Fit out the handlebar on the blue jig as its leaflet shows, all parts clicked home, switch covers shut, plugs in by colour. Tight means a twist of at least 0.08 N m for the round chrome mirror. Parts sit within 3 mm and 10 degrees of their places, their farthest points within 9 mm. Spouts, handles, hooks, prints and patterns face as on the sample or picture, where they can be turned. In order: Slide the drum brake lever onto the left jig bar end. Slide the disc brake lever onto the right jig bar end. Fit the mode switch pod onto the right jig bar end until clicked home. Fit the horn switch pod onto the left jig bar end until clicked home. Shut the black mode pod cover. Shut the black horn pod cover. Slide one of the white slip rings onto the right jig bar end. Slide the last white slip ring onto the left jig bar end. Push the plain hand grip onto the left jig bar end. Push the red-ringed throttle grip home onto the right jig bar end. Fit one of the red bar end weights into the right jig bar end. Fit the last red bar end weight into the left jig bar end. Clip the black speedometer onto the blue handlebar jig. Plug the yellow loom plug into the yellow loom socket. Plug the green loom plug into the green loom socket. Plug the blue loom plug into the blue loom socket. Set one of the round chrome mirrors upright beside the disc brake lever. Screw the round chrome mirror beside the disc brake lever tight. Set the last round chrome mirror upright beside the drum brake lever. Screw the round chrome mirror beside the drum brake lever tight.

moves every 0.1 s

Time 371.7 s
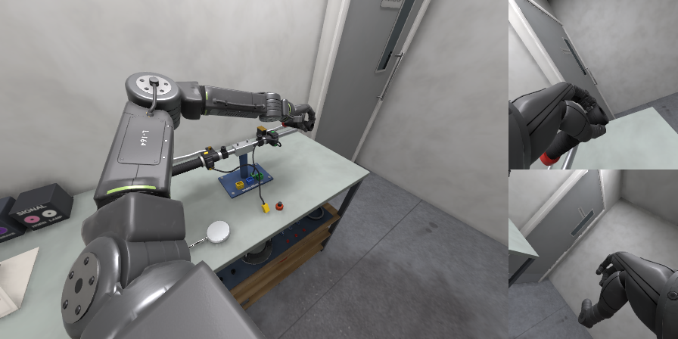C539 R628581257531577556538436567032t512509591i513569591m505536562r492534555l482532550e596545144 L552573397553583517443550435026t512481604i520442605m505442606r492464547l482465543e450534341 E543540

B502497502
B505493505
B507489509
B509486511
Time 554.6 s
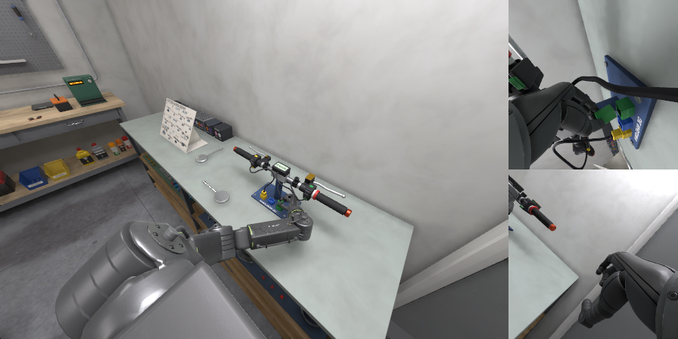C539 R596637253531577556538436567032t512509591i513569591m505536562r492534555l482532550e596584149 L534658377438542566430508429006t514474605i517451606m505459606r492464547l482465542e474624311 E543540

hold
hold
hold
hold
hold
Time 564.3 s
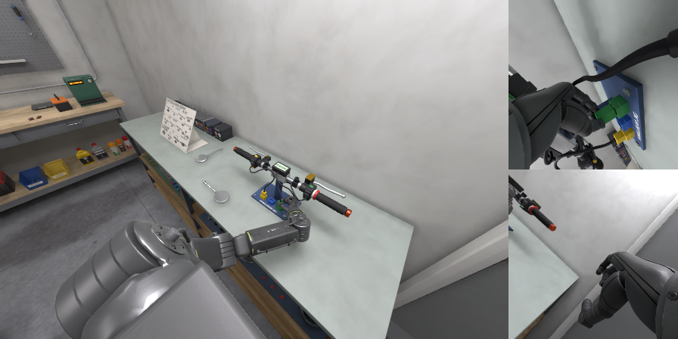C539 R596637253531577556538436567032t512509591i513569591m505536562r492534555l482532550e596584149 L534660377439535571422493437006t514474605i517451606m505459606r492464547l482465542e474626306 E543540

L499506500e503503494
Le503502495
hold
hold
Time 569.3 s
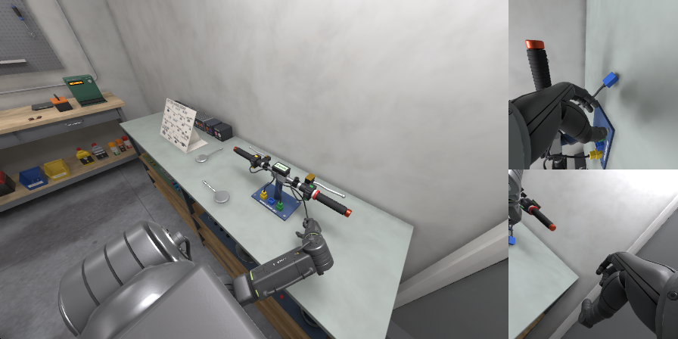C539 R596637253531577556538436567032t512509591i513569591m505536562r492534555l482532550e596584150 L550658341463575555420504440036t512485604i520436606m505437605r492466555l482467549e476635280 E543540

L517502498485496484500
L518502500485496483500
L519503502485496483500e511497508
L520503506486495483500e509496516
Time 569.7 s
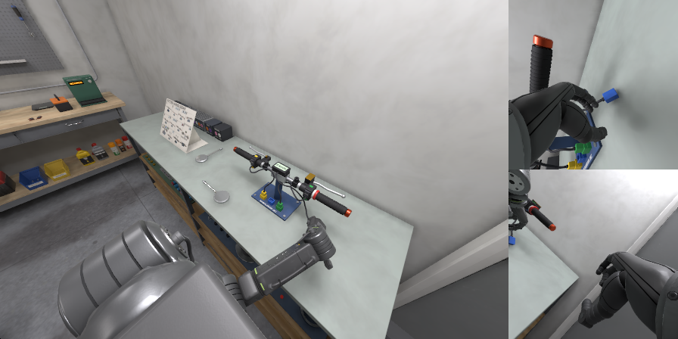C539 R596637253531577556538436567032t512509591i513569591m505536562r492534555l482532550e596584150 L557660341476589539424508435036t512485604i520436606m505437605r492466555l482467549e480634279 E543540

L521503511486496485500e511494520
L521503516487496486500e511493524
L520502518489497488500e510492527
L517502517491497490500e506491527
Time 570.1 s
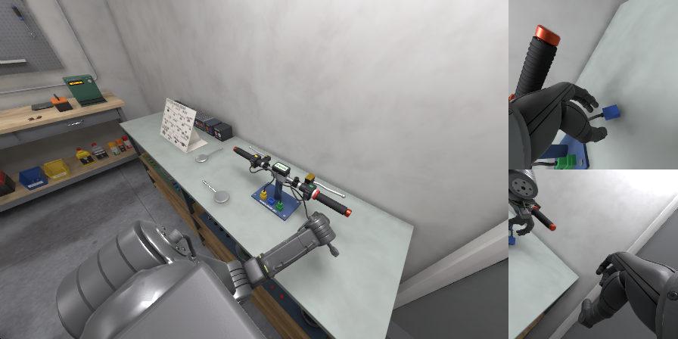C539 R596637253531577556538436567032t512509591i513569591m505536562r492534555l482532550e596584150 L565661345488596525428509431036t512485604i520436606m505437605r492466555l482467549e484632287 E543540

L511500512e504493519
L504500506497499496500
hold
hold
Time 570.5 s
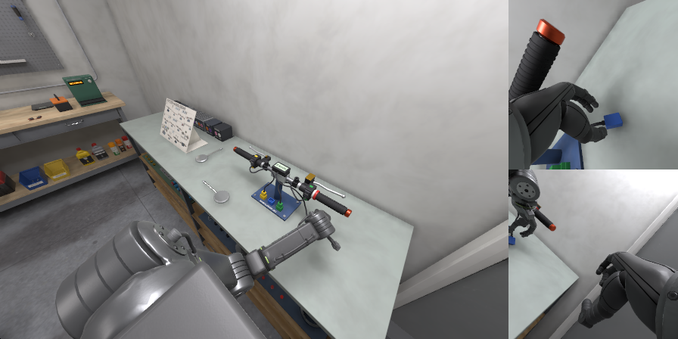C539 R596637253531577556538436567032t512509591i513569591m505536562r492534555l482532550e596584149 L567662347492598521430510429036t512485604i520436606m505437605r492466555l482467549e485630291 E543540

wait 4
L498500500
hold
hold
L498506502e496499507
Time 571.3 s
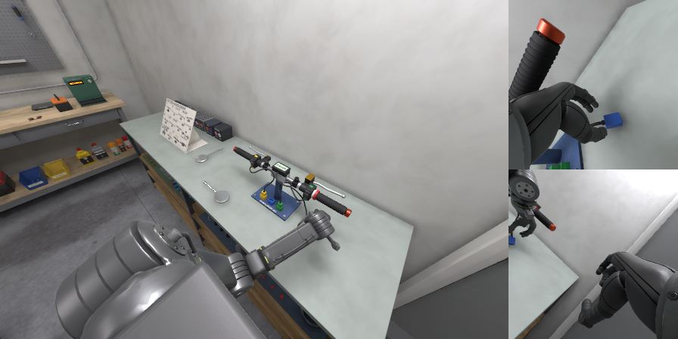C539 R596637253531577556538436567032t512509591i513569591m505536562r492534555l482532550e596584150 L567662347493598521430510429036t512485604i520436606m505437605r492466555l482467549e485630291 E543540

L497512503e493498513
L497516504e492497515
L497515503499501500500e493497513
L497513503e495497510
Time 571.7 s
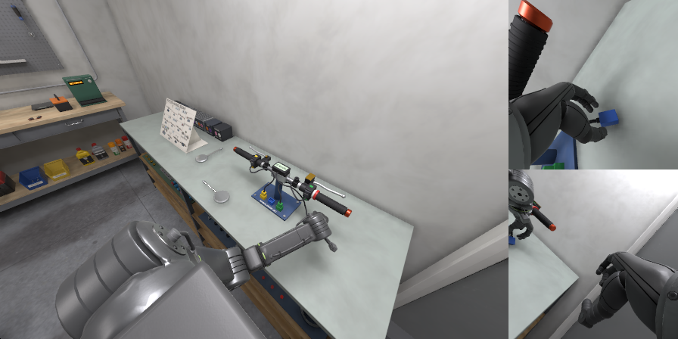C539 R596637253531577556538436567032t512509591i513569591m505536562r492534555l482532550e596584149 L566667348492598521429509430036t512485604i520436606m505437605r492466555l482467549e483629295 E543540

L497511502e496498509
Le498498506
L499503501
hold
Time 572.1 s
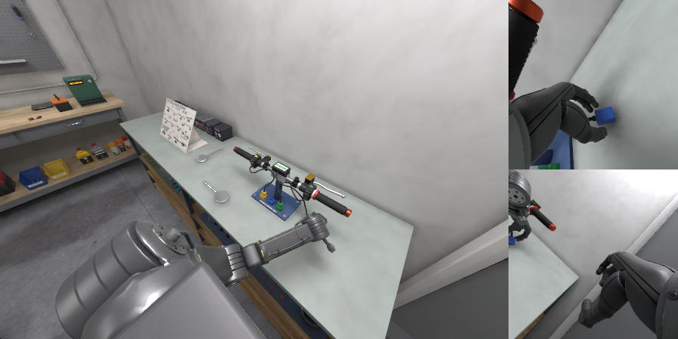C539 R596637253531577556538436567032t512509591i513569591m505536562r492534555l482532550e596584150 L566669349492598520429509430036t512485604i520436606m505437605r492466555l482467549e482629298 E543540

Lt500497501i500504500m500503500
Lt500495501i500506500m500505500
Lt500495500i500507500m500505500
Lt500494500i500507500m500505500
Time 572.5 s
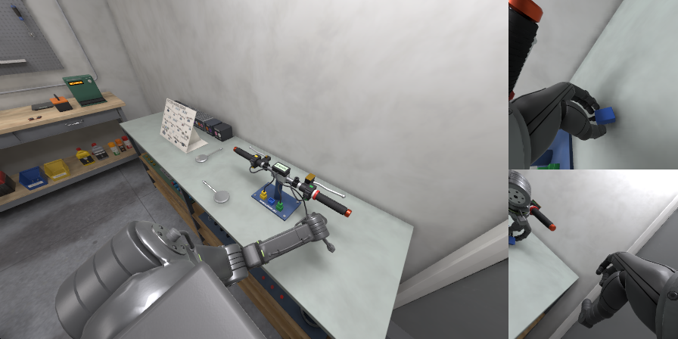C539 R596637253531577556538436567032t512509591i513569591m505536562r492534555l482532550e596584150 L566670349492598520429509430026t512480605i520443606m505442605r492466555l482467549e482629298 E543540

Lt500494500i500507500m500505500
Lt500495500i500507500m500505500
Li500502500m500506500
Lt500499499i500502499m500506500
